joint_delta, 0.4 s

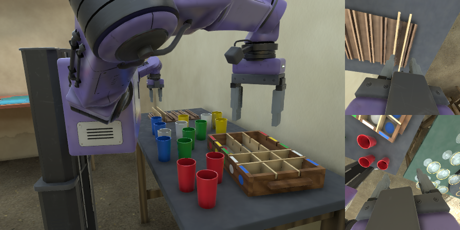R joints 153 63 47 121 -24 -112 36, 400 -263 248, 0 0 -100, 74 -67 0, 75. L joints 119 127 84 96 -52 -140 -56, 193 691 123, 0 0 -100, -98 -22 0, 42. Torso joints 690. Base. Camera 183 -761 384, 7 97 -24, 100 -8 -3

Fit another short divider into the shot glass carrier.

R500499500500500500500500 L553525435499423548451485 B500500500
